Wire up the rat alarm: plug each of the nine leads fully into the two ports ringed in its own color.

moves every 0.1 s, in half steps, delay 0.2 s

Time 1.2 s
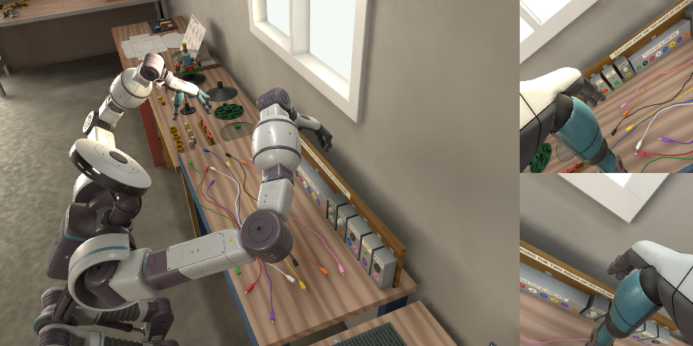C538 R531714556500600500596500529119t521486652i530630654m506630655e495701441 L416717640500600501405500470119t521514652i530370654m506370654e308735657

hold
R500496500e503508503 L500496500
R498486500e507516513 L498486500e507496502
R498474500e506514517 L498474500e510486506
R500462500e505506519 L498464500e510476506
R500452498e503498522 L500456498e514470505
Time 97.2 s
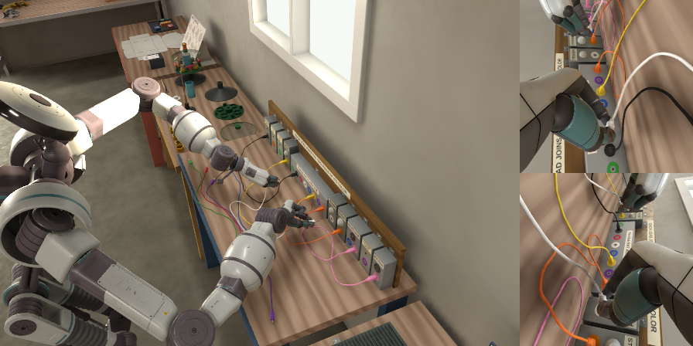C538 R531780534576563516482498598000t522545653i524572655m509555579e441750403 L501779597559562551433503574000t521454653i524427656m509444578e369698654

R536522514502482501500t503515495 L562516493498536500500
R536518512502486500500t502513496i502486496 L562520509498534500500
R525518510t502512497i501488496 L554522518498526500500
R518512508t502508498i501492498m500501499 L542518519500516500500
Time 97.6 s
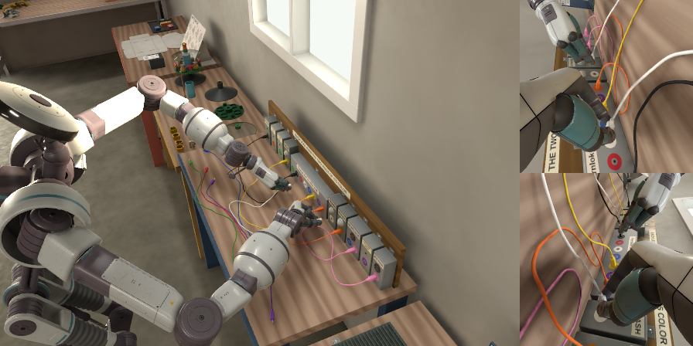C538 R539784539573563527468497595000t522545653i525572656m509555579e446745408 L515781592570563534455503589000t521454653i524427656m509444578e377695649

R507506504t502507498i501493498m500501500 L521512511t504487496i501513496
Lt504491497i501509497
Rm500500501 Lt503492498i500507498
Lm500501501
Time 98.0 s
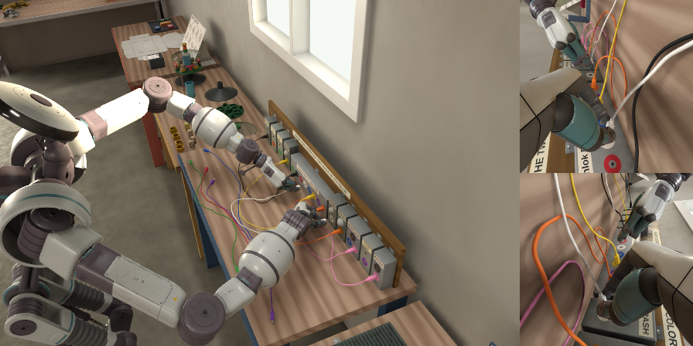C538 R542787540572563529466497594000t522544653i524573656m509556578e447746412 L522785595573563526465502593000t522454653i524426656m509444578e383695644

R500502500
Li501508498
R502502500500498500500
R500502500 L500502502
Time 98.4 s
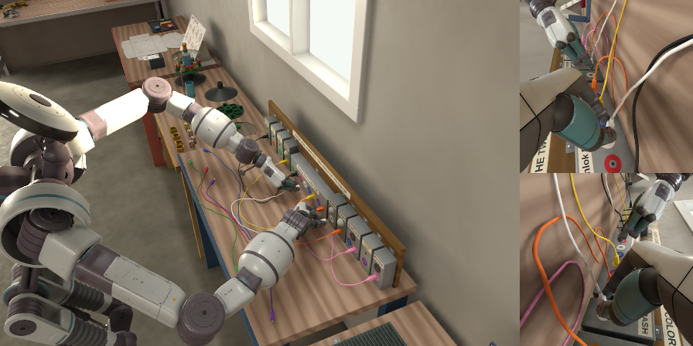C538 R542786540572563528466497594000t522544653i524573656m509556579e447746412 L522785595573563526464503593000t523454654i524426656m509445579e383695645

hold
hold
hold
R506500501500498500500 L503498505500508498500
R510500500500494500500 L506498509500512498500
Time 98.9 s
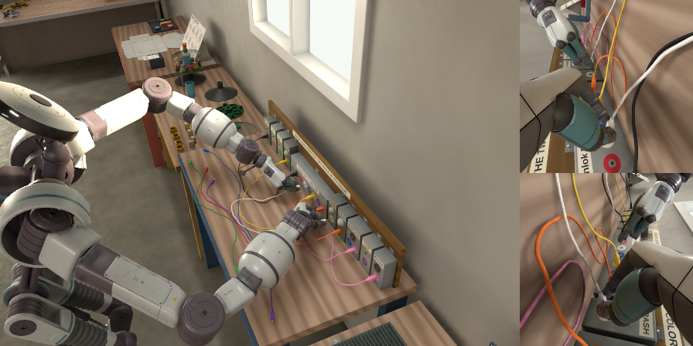C538 R542787540572563529465497594000t522544653i524573656m509556579e447746412 L522785595573563526464503593000t523454654i524426656m509445579e383695645

R509500502 L506500509500508500500t501491497i501509497
R507500502 L507500504i501508498
R507500502 L507498502
R509500502 L507500502t501492498
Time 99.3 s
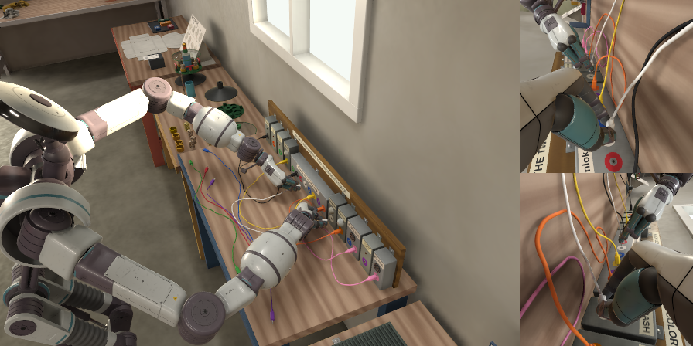C538 R544787541571563531462497593000t522544653i524573656m509556579e447746413 L523785596575562522470503595000t523454654i524426656m509445579e383695644

R509500504 L509502504
R509500504 L509502504
L506502501
hold
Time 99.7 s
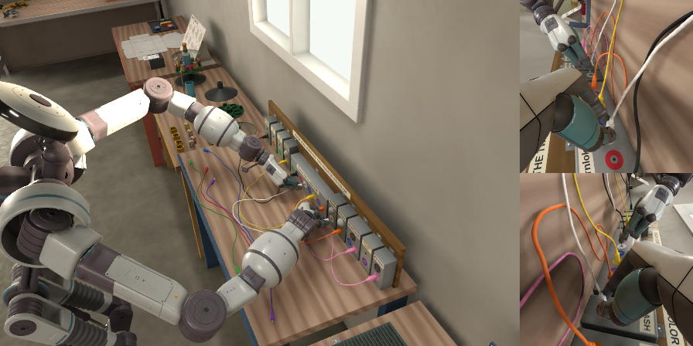C538 R545787541571563531462497593000t522544653i524573656m509556579e448747415 L525785597575562522470503595000t522454654i524426656m509445579e385695643

Rt501509498i502491497 L502500501t501491497i501510497
Rt500507498i501492498 Lt501492497i501509497
R502502501 Lt501491497
Lt501490497i501510497
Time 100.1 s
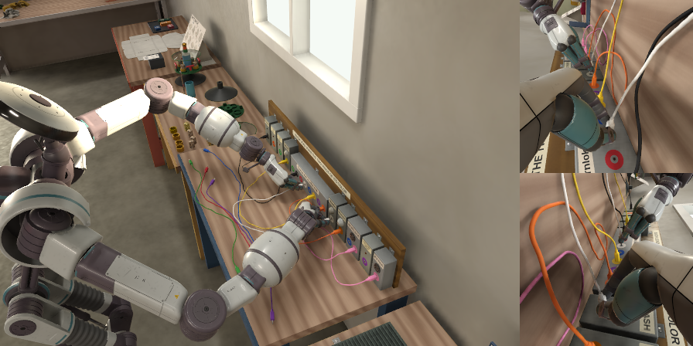C538 R546787541571563531462497593000t522544653i524573656m509556579e448747416 L526785597575562522470503595000t522454654i524426656m509445579e385695643

R504502501t501512496i502487495m500499501 L502502501t502486496i502513496
R506500501t502520493i503480492m500499502 L507502502t502484495i503516495
R511502503t503527490i505473489m500500501 L514502505t502482494i503518494
R516504504t504530488i506471487m500500499 L518504508t502479492i503521492m500500499
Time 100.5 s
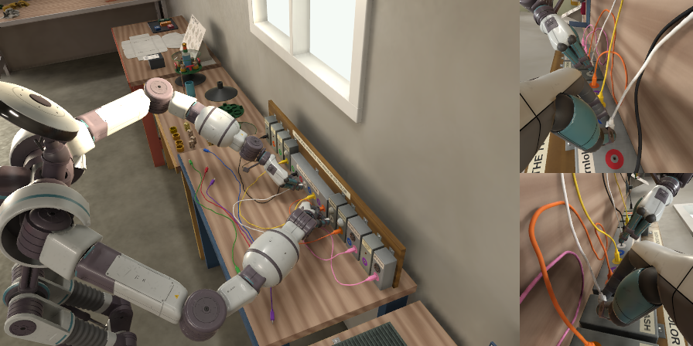C538 R546787541571563531462497593000t522544653i524572656m509556579e448747416 L526785597575562522470503595000t522454653i524426656m509445579e385695643

R520506505t504532486i506468485 L519506510t503476491i504524491
R520506505 L517506510t503473489i505527489
R522506505 L521508511t503471488i506530488
R524510506t504531487i506467485 L524510513t503468486i505533485
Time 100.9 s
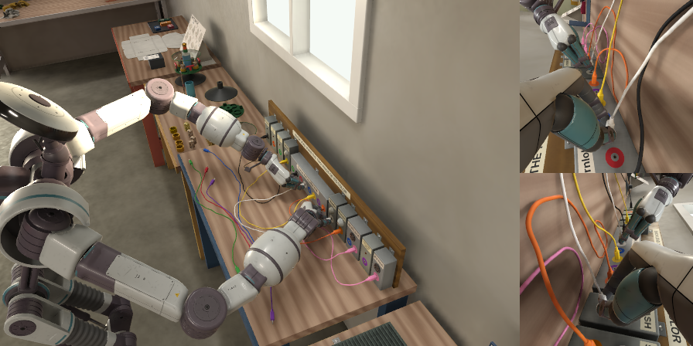C538 R548787542571563531462497593000t522545653i524572655m509555580e449747418 L528785598575562522470503595000t523453653i524426655m509445579e387696641

R524510506 L522512513
R522510505e505494511 L520510514i507534485
R524510504 L522510513
hold
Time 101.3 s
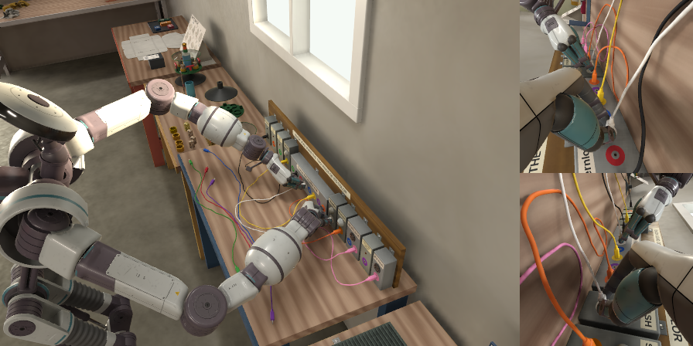C538 R549787542571563531462497592000t523546653i524572655m509555579e449747420 L529785598575562521470503595000t523453653i524426655m509445578e388696640

hold
R517508502 L515508511
R511506501 L510506506
R506504501 L505504503
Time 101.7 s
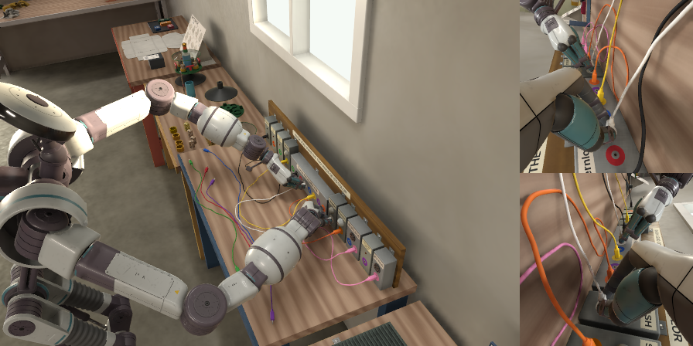C538 R549787542571563531462497592000t523546653i524572655m509555579e449746420 L529785598575562521471503596000t523453653i524427655m509445578e388696640

R502502500t502523491i505474490 L500502502t502476491i505526490
R500502500t501508497i502491497 L500500500t501492497i502509497
R500502500t500499500i499500500 L500500500t501500500i499500500
R496502499 L498502499t500501500i497500500
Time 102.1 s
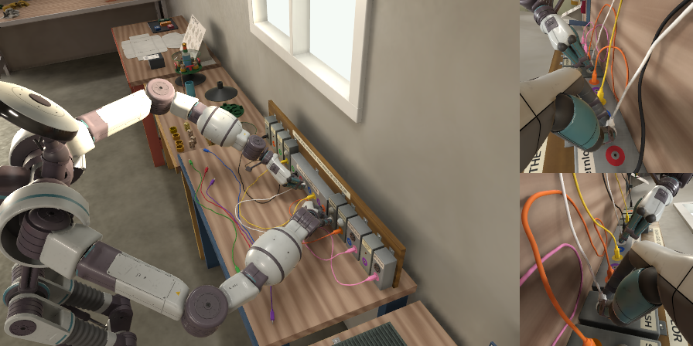C538 R549787542571563531462497593000t522546653i526572656m509555579e449746418 L529785598575562522470503595000t522453653i524426656m509445578e387696641

R496498499t501498500i498500499 L496498499i499500500
R493490498t501499500i499500499 L493490498t501501499i500500499
R486482495i499499499 L486482495t501500500i500501499
R475474490t501496500i498503499 L473476490t501503500i500498499
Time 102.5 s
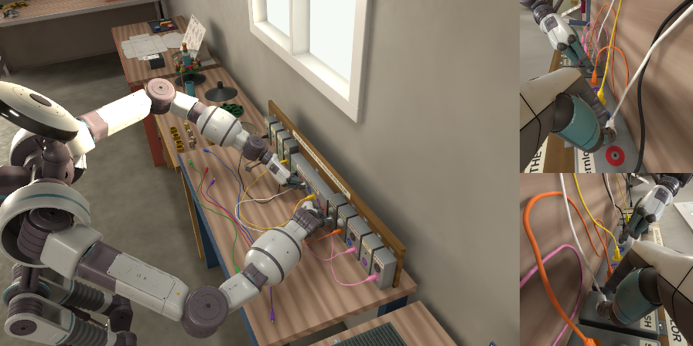C538 R548787542571563531462497593000t521545653i525575656m509555579e449746418 L528785598575562522470503595000t522455653i524424656m509445578e387695642

R466470486t500494500i498505499m500499506 L462476487t499508500i499495499m500500502
R457468484m500497506 L453476483i499496500m500501509
R453466483t499496500m500499508 L450472481m500501507
R459472483e492482459 L457478486m500503507
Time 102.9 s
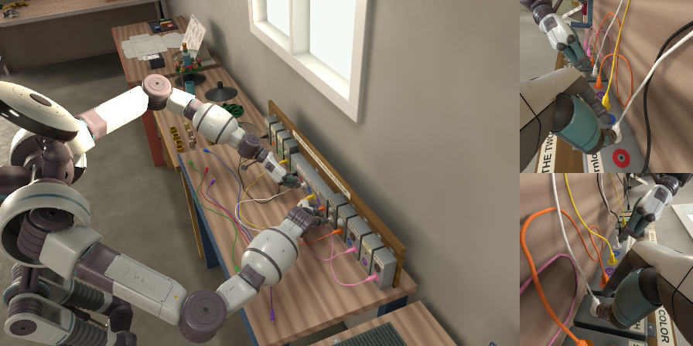C538 R543782540571563531463497593005t522541653i523577655m509555580e448744412 L523781596575562522470503595004t523458653i524422655m509445579e383691645

R472480486i500499500m500500503 L469484491i500501500m500502505
R488492493i500499500m500500503 L484494496
R498498499
Rm500500503 Lm500499502
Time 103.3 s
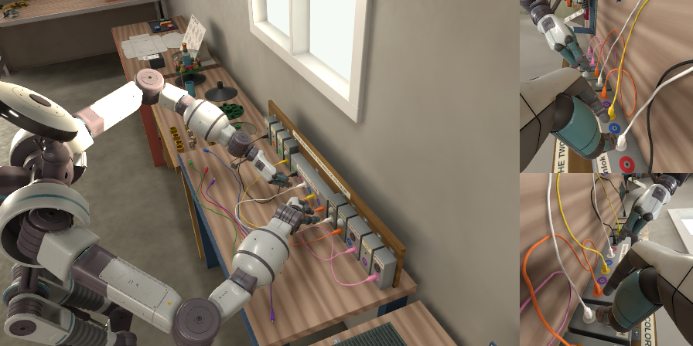C538 R535776537571563531463497593009t521537653i523580655m509554588e446741404 L513776593575562522470503595009t522463653i523420655m509448588e376687649

Rm499500503 L502500500
Rm499501502
Rm500501502 Lm499499502
R498498500m500501501 L498498500
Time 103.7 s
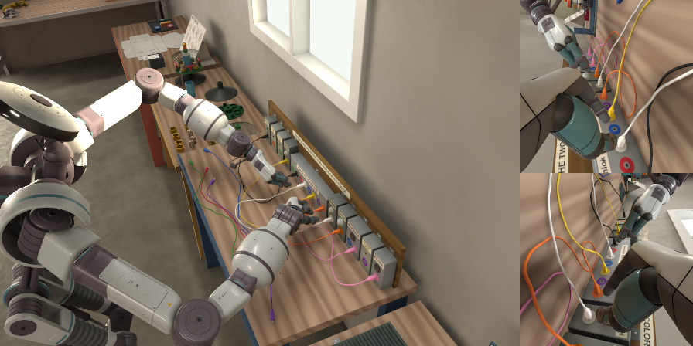C538 R534776536571563531462497593009t521537653i523579655m509553591e446741403 L513776593575562522470503595009t522463653i523420655m509447591e376687649

R498498500 Lm500499502
Lm500499501
L500500498
hold
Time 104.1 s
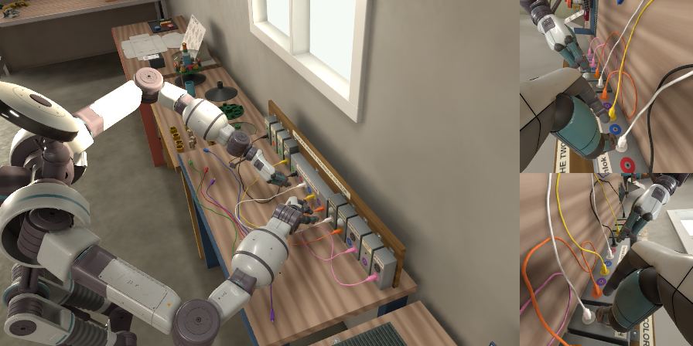C538 R534775536571563531462497593009t521537653i523579655m508554593e446741403 L513775593575562522470503595009t522463653i523420655m509446593e376686649

hold
R491500496500504500500 L481500517500490500500
R482502492500508500500 L463502536500478500500
R473502492500514500500 L451502545500470498500
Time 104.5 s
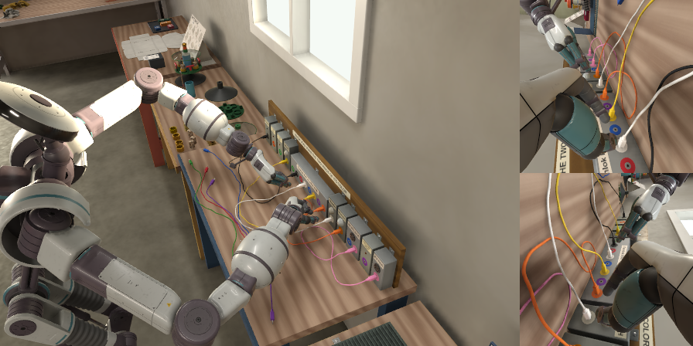C538 R534775536571563531463497593009t521537653i523579655m508554593e446741403 L512775593575562523469503595009t522463653i523420655m508446593e376686649

R471500493500518500500 L449500545500466498500
R473502492500518500500 L448502548500464500500
R475504492500520500500 L452502549500464500500e452516524
R475504492500520500500 L452504547500464500500e461514518
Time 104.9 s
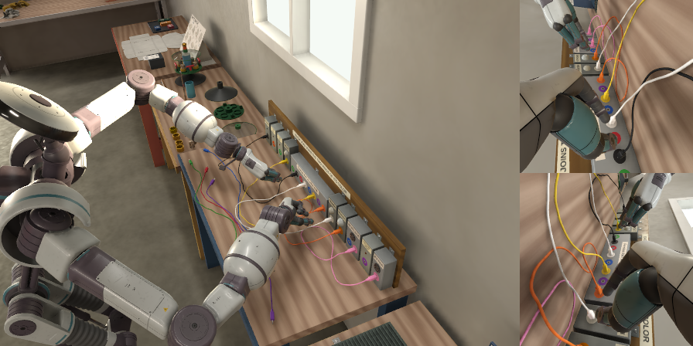C538 R528776534574563523473497596009t521537653i523579655m508554593e443742400 L502776604568562539448503585009t522463653i523421655m508446593e365691656

R476502494500520500500 L452502547500464500500
R476502494500520500500 L450504547500464500500
R473504492500518498500 L450504549502464500500
R475504492500518498500 L453502551502462500500e478506510
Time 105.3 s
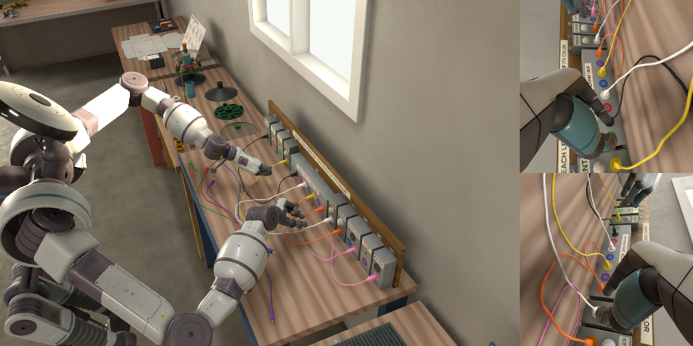C538 R523776532576563511488497599009t521537653i523579655m508554593e440748399 L490776615555563555427504568009t522463653i523421655m508446593e356694661

R475502492500520500500 L452504549500462502500
R475504492498520500500 L452502549500462502500
R476500494500520500500 L453502551500462500500
R476504494500520500500 L452504549502464500500e490506502
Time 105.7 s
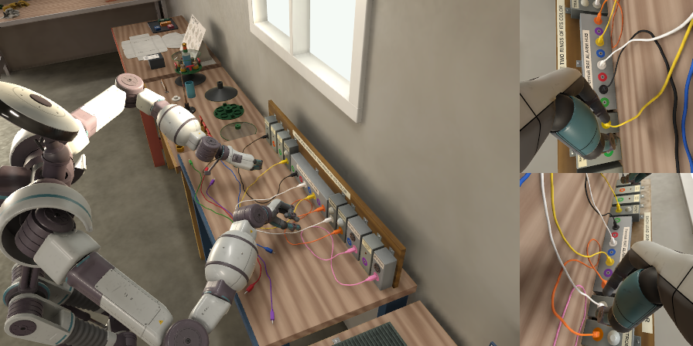C538 R518777529577563501502497600009t521537653i523579655m508554593e436755399 L479777627537563568411504545009t522463653i523421655m508446593e350697663

R475502492500520498500 L453502551502464501500e492500502
R475502492498520499500 L455502550500462502500e491500504
R476506494498520500500 L455504550500462500500e496504501
R476504494500520500500 L455504552500464500500
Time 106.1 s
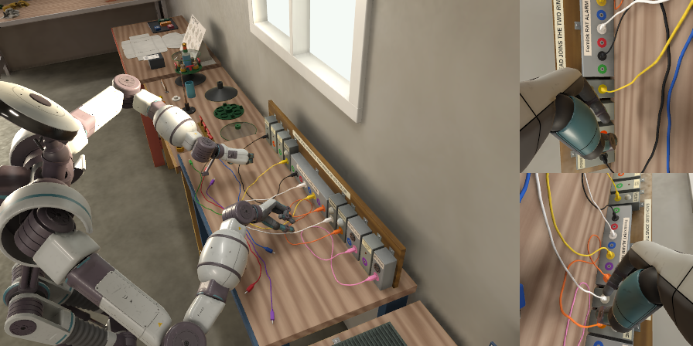C538 R512777527577563489517497599009t521537653i523579655m508554593e433761402 L467777638517563576402504519009t522463653i523421655m508446593e346698665

R478500493500520500500 L455502552500464502500
R474506494498520500500e496518517 L451504553500462502500
R478504493498520500500 L453502553502462501500
R478506493500520500500 L455502552502462501500e500502500
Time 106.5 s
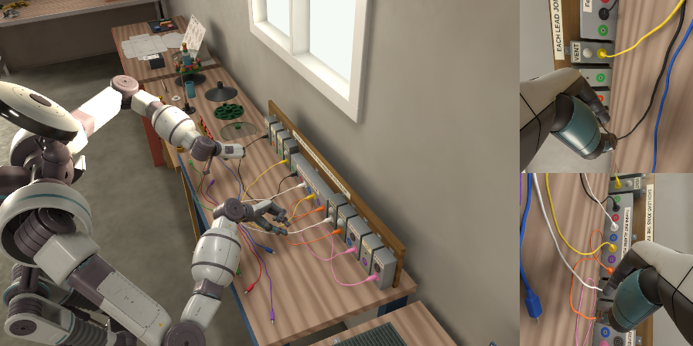C538 R507778525574563478531497595009t521537653i523579655m508554593e431766405 L456778650496563577400504492009t522463653i523421655m508446593e343699665

R476506494500520500500 L455502552500462500500e498498500
R477508491498520500500 L454500555500464500500e492500502
R478508493498518500500 L454500557500464502500e492502502
R476510496500518498500 L452502557500462502500e494504501
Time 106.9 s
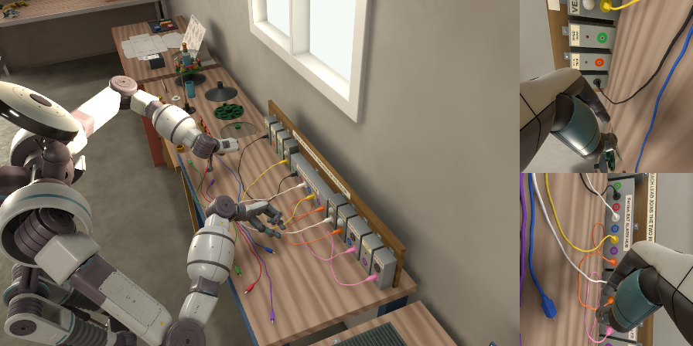C538 R502779523570563467545497589009t521537653i523579655m508554593e430770410 L444778661475563573407504464009t522463653i523421655m508446593e341700666

R480512495500520498500 L454504555500462500500e492504502
R480516495498520500500 L454506555500464500500e492506502
R482518494498520500500 L454508557500464502500e492506502
R480522495498518500500 L452516557500464502500e494508501
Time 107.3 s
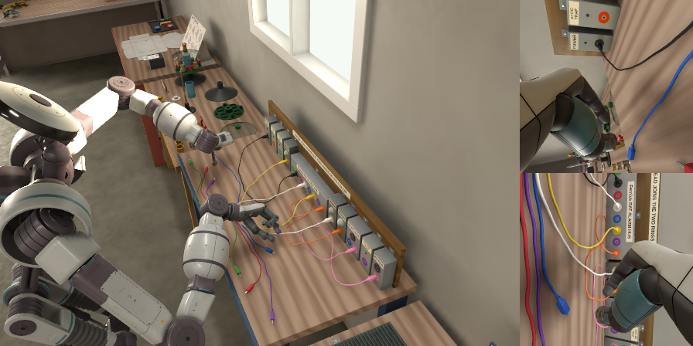C538 R497781521565563457557497582009t521537653i523579655m508554593e428775414 L433779673455564563420503440009t522463653i523421655m508446593e338701667

R480520493500514500500 L454524555502466500500
R482518492500508500500 L461530544502476500500
R486514495 L473526531500486500500
R493508498 L485516514
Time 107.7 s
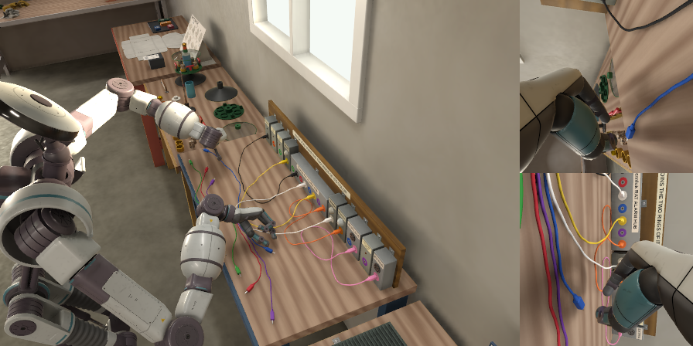C538 R492786519559563450566497575009t521537653i523579655m508554593e425779419 L422783685441563550438503422009t522463653i523421655m508446593e336703667

hold
hold
L500500500
hold
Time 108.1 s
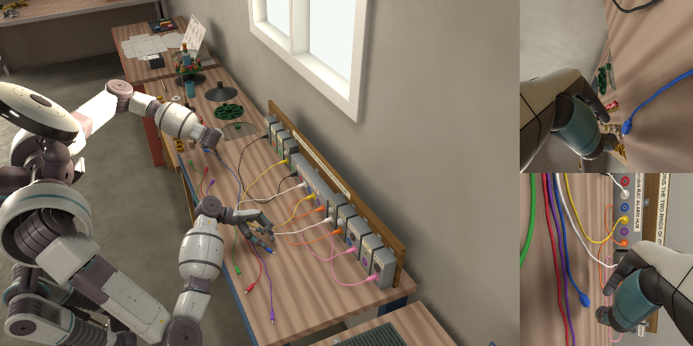C538 R491787519559563449567497575009t521537653i523579655m508554593e424781418 L419786687439563547441503419009t522463653i523421655m508446593e335705667

hold
hold
L500502500
hold
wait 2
